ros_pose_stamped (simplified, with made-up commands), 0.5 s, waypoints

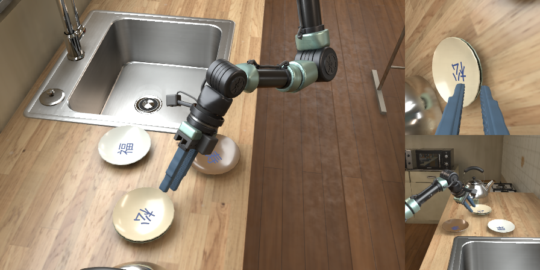R 530 188 54, 64 9 -77, -75 -14 -64, 20. Camera 749 597 704, -40 -54 -74, -80 59 0
pose: {position: {x: 0.5304, y: 0.1875, z: 0.0544}, orientation: {x: -0.719, y: 0.605, z: -0.228, w: 0.255}}
gripper: {position: 0.0203}

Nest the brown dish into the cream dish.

pose: {position: {x: 0.3685, y: 0.1765, z: 0.0712}, orientation: {x: -0.621, y: 0.669, z: -0.303, w: 0.274}}
gripper: {position: 0.0133}
